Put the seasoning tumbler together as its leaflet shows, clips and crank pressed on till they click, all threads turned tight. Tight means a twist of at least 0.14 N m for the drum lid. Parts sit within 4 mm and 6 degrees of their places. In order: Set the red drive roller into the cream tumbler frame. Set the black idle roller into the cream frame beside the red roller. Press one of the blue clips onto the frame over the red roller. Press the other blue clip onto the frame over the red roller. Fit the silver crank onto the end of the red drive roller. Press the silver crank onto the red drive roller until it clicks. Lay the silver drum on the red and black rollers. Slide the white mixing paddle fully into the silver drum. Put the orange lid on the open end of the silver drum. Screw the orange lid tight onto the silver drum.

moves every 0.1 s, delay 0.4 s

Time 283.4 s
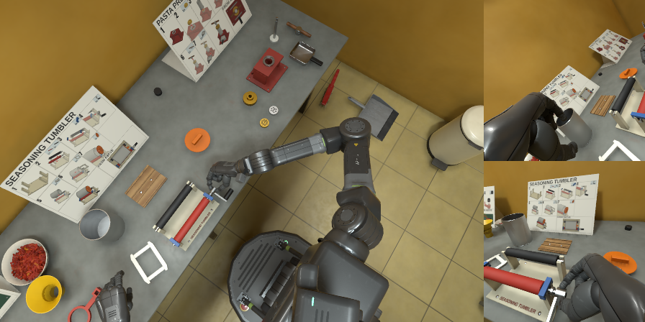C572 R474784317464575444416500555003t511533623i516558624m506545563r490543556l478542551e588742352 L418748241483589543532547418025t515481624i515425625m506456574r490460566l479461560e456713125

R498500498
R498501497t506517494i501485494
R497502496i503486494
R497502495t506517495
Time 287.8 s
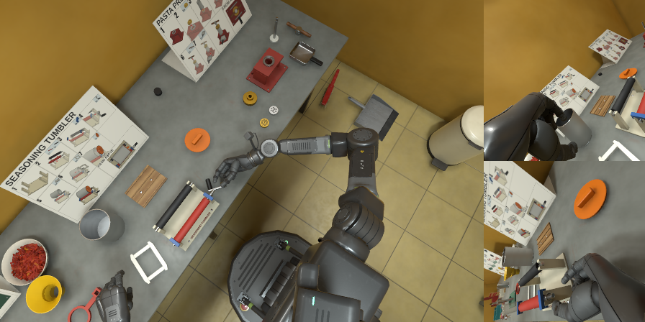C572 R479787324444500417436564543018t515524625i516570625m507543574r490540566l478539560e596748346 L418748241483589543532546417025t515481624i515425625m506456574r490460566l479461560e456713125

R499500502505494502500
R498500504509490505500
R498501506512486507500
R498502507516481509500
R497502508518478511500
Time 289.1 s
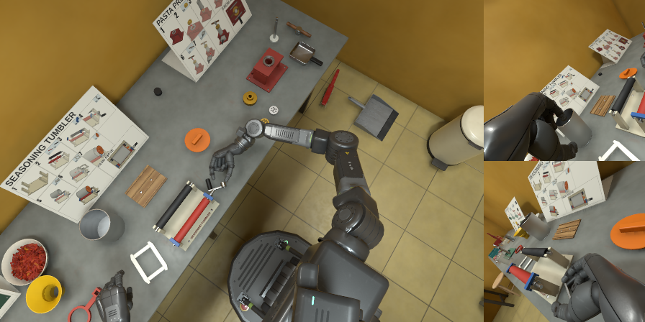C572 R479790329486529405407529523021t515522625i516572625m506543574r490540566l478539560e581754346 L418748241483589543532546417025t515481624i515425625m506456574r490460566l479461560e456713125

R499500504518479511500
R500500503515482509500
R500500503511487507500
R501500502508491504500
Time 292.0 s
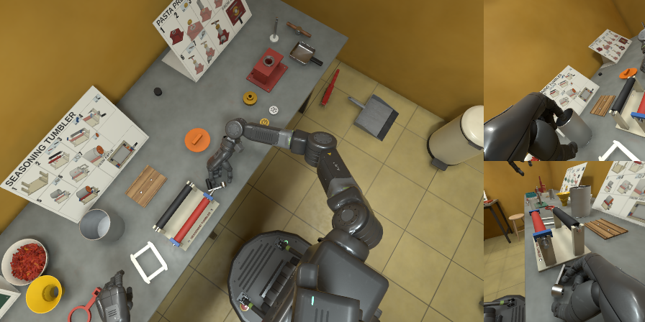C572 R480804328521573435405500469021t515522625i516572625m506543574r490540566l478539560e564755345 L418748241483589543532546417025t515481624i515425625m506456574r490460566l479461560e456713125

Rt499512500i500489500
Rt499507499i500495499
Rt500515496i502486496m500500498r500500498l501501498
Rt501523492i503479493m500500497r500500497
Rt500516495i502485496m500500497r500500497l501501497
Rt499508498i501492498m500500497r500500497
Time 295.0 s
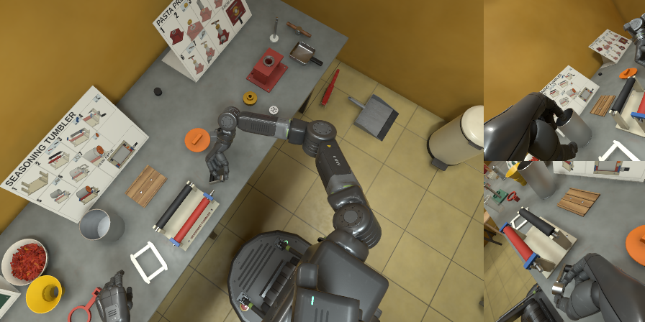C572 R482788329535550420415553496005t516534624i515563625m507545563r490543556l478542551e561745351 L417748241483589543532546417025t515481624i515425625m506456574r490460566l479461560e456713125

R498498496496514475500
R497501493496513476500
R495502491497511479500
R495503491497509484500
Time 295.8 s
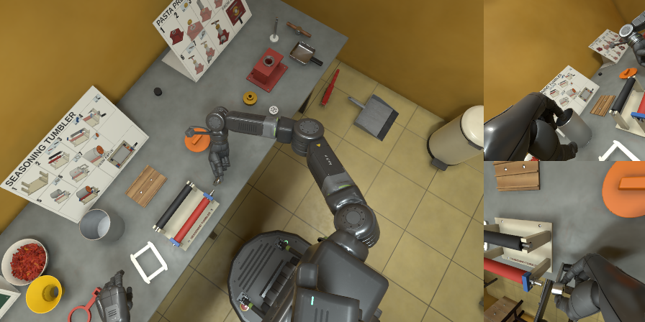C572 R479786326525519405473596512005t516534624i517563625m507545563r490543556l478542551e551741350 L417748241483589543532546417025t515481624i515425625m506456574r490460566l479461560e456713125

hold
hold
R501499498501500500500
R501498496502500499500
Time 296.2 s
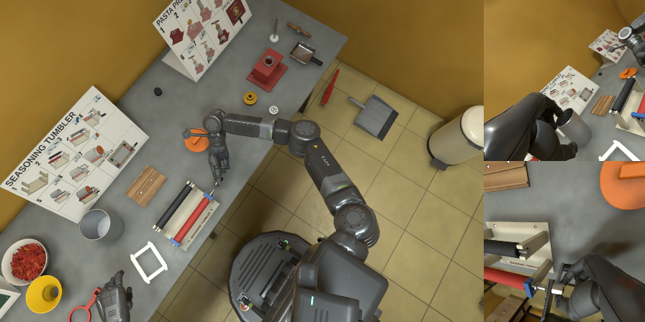C572 R478787324521516404482598512005t516534624i517563625m507545563r490543556l478542551e548742349 L417748241483589543532546417025t515481624i515425625m506456574r490460566l479461560e456713125

R501498493503501498500
R500497492503501498500
R499498492
R498499493
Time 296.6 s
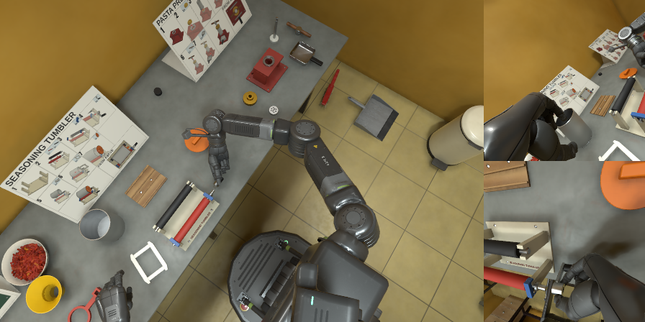C572 R478787324521516404482598513005t517534624i517563625m507545563r490543556l478542551e548742349 L417748241483589543532546417025t515481624i515425625m506456574r490460566l479461560e456713125

R497499494
R497499495
R498499496
R499499497
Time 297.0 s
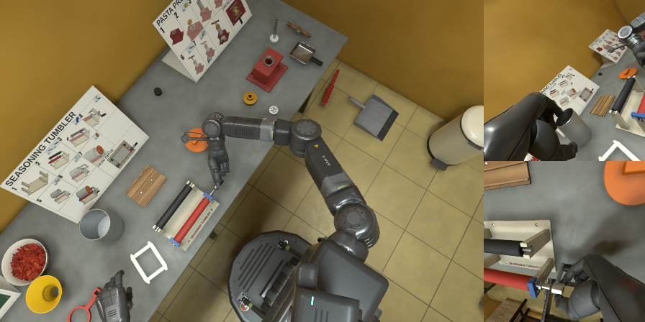C572 R478786321521519404484597516005t517534624i517563625m507545563r490543556l478542551e549741350 L417748241483589543532546417025t515481624i515425625m506456574r490460566l479461560e456713125

hold
hold
hold
R500499499
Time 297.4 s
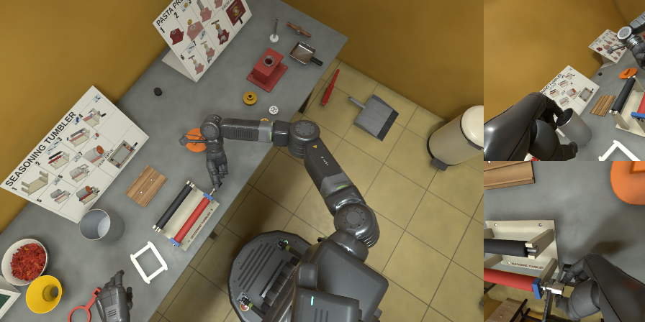C572 R476786319521519404484597516005t517534624i517563625m507545563r490543556l478542551e548742349 L417748241483589543532546417025t515481624i515425625m506456574r490460566l479461560e456713125

R499499497
R498499495
R497499495
R497499495t503518493
R498499496
hold
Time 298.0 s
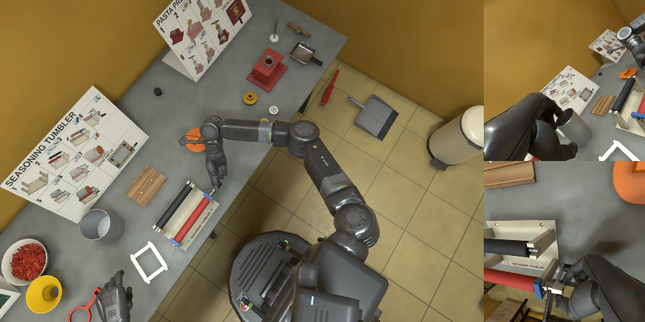C572 R476786319521519404484598516005t517534624i517563625m507545563r490543556l478542551e548742349 L417748241483589543532546417025t515481624i515425625m506456574r490460566l479461560e456713125

hold
hold
R500499499
hold
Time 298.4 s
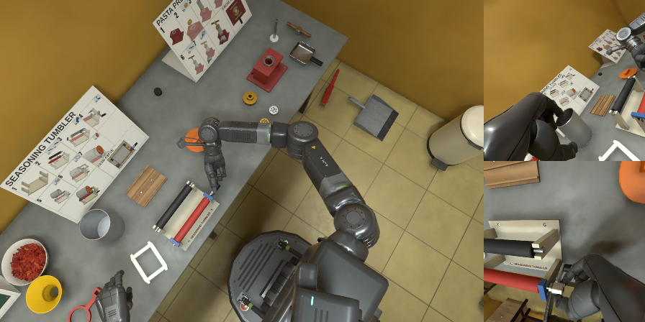C572 R475786317521519404485597516005t517534624i517563625m507545563r490543556l478542551e547742348 L417748241483589543532546417025t515481624i515425625m506456574r490460566l479461560e456713125

R501499499
hold
hold
R501499500
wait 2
Rt502509497i501489496
Rt499500500i500499500
Rt500499500i500501500
Rt500499500i500501500
Rt500499500i500502500
Rt500498500i500502500
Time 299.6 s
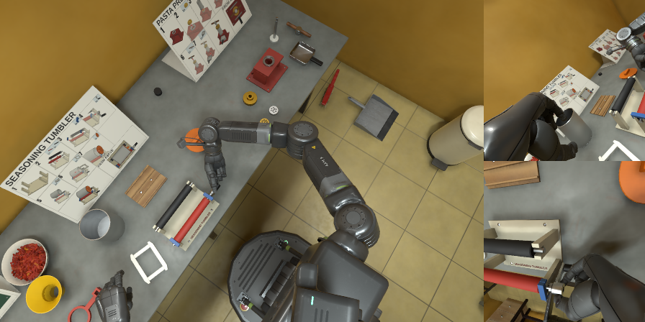C572 R475786317521519404484597516006t517533624i516563625m507545563r490543556l478542551e547742348 L417748241483589543532546417025t515481624i515425625m506456574r490460566l479461560e456713125

Rt501497500i501503500
Rt500497500
hold
Ri500502500
hold
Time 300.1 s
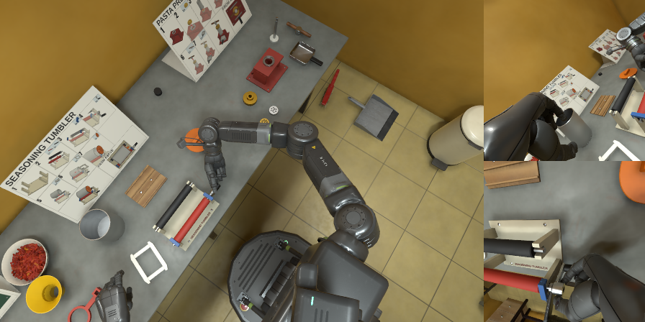C572 R475786317521519404484597516010t517531624i516566625m507545563r490543556l478542551e547742348 L417748241483589543532546417025t515481624i515425625m506456574r490460566l479461560e456713125

hold
hold
hold
hold
hold
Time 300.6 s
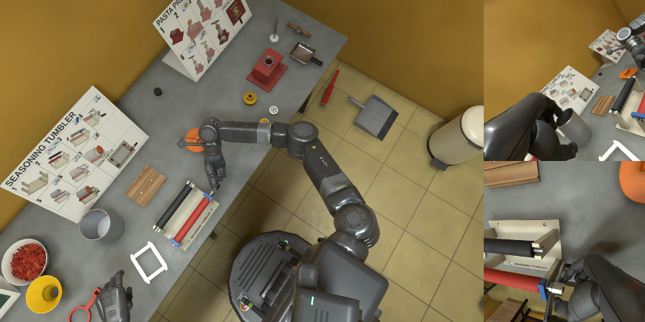C572 R475786317521519404484597516013t517528624i517569625m507545563r490543556l478542551e547742348 L417748241483589543532546417025t515481624i515425625m506456574r490460566l479461560e456713125

R502499501500501500500
R503499503500503501500
R506499506499507503500
R508500507498511504500t500498500i500499500m500499502r500499502l500499501
R509500508497516506500t499497500i499499500m500499506r500498504l500498504e536502507
R509500507496520508500i499500500r500497505l501497504e543502507
R508500506496523509500i499501500m499500506r500499506l501499505
R508501504495525510500t499499500i499501500m499500505
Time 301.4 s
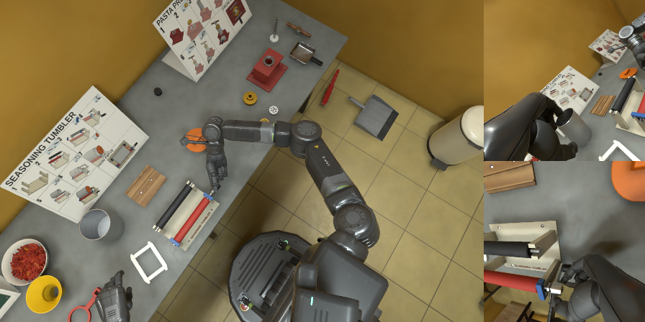C572 R476786318515519403483597516013t517528624i517569625m507545563r490543556l478542551e550743349 L417748241483589543532546417025t515481624i515425625m506456574r490460566l479461560e456713125

R507501503495526510500m500500504r500501503l500500503
R506502502495526510500r500500502
R505501501496523509500t500499501m500500502r500500502l500500502
R504501501497520508500
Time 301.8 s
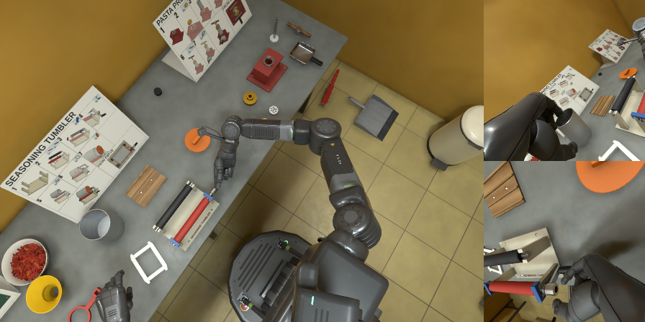C572 R478787321487514402478596517016t516526624i516569625m506543570r490541562l479539556e565744352 L418748241483589543532546417025t515481624i515425625m506456574r490460566l479461560e456713125

R503500501497515506500r500499501
R502500501498510504500
R501500501
hold
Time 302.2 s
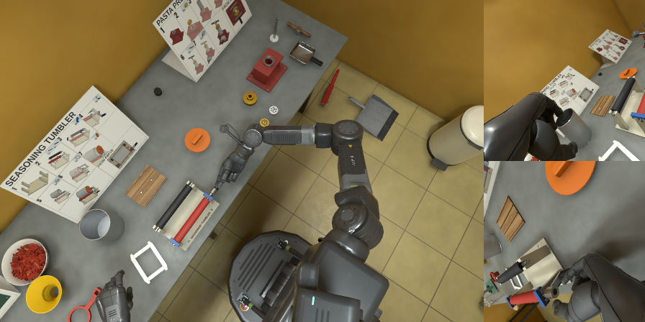C572 R478787322455504411472594519017t515524624i515569625m506543574r490541565l478539559e583745351 L418748241483589543532546417025t515481624i515425625m506456574r490460566l479461560e456713125

hold
hold
hold
hold
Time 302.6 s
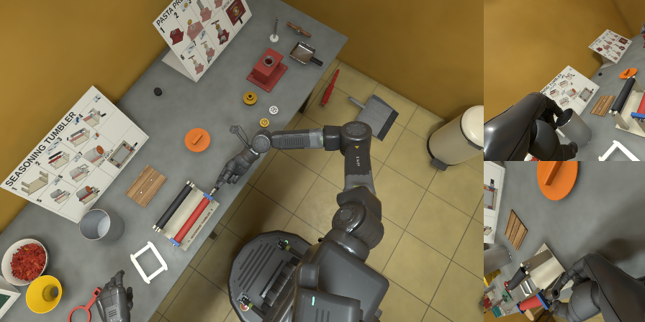C572 R479787322444500417470593520017t515524625i515569625m506543574r490540566l478539559e590745350 L418748241483589543532546418025t515481624i515425625m506456574r490460566l479461560e456713125

R499500500
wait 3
Rt500504500i500499501
Rt500506500i500496501
Rt500506500i500495500
Rt499505500i500493500
Rt499505500i500493500
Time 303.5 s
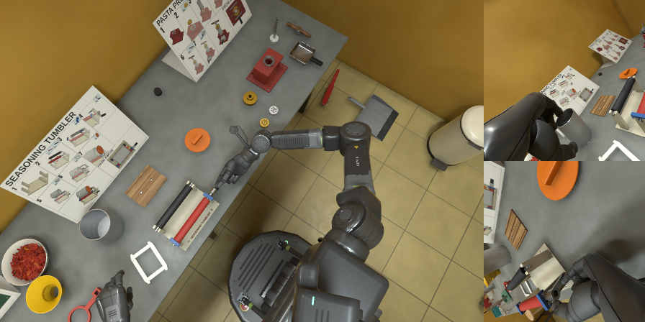C572 R478787322444500417470593520017t515524625i515569625m506543574r490540566l478539559e589745350 L418748241483589543532546417025t515481624i515425625m506456574r490460566l479461560e456713125

Rt500505500i501494500
Rt500505500i501493500
Rt500505500i501493500
Rt500505500i500493500
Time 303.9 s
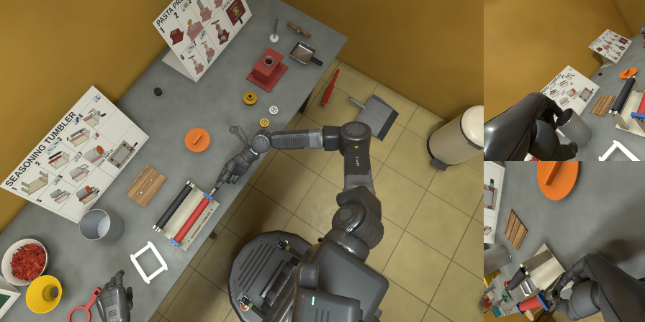C572 R478787322444500417470593520008t515531625i515565626m506543574r490540566l478539559e589745350 L418748241483589543532546417025t515481624i515425625m506456574r490460566l479461560e456713125

Rt500506500i500494499
Rt500503499i500495499
R500499499t501509497i502490497m500500499r500500499l501500499
Rt500506498i501494498m500500497r500500497l501500497
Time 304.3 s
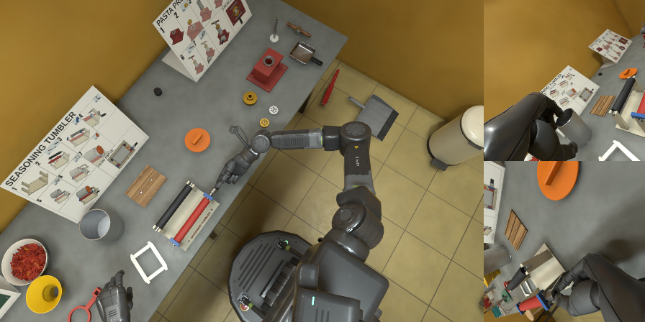C572 R478787322444500417470593520000t515537625i516556626m506543574r490540566l478539559e589745350 L418748241483589543532546417025t515481624i515425625m506456574r490460566l479461560e456713125

R499499498
Rm500500497r500500497l500500498
R499500498m500500497r500501498l500501498
R499500499r500501498
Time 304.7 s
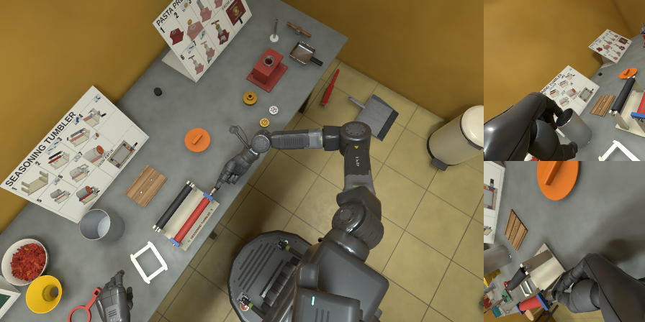C572 R478787322444500417470593520000t515540625i517551626m506543574r490540566l478539559e589745350 L418748241483589543532546417025t515481624i515425625m506456574r490460566l479461560e456713125

Rt501504498m500501498
R499499499
Ri501495498
hold
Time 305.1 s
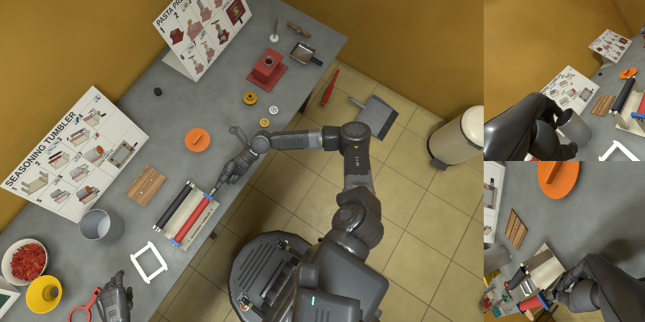C572 R478787321444500417470593520000t515541625i517552626m506543570r490540562l479540556e589745350 L418748241483589543532546417025t515481624i515425625m506456574r490460566l479461560e456713125

Ri501496499
Rt500504499
hold
hold
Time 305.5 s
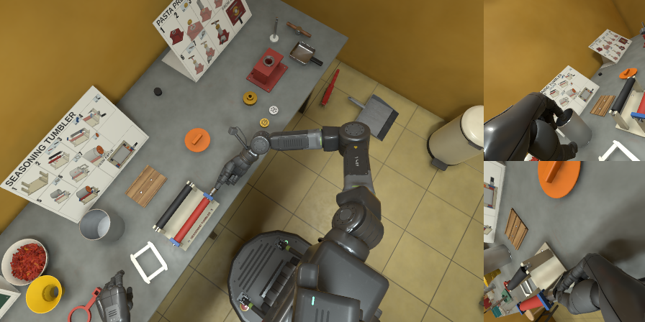C572 R478787321444500417470593520000t515540624i517551625m506544568r490541561l479540555e589745350 L418748241483589543532546417025t515481624i515425625m506456574r490460566l479461560e456713125

R499500499
R499501498
R497501497
R497501496
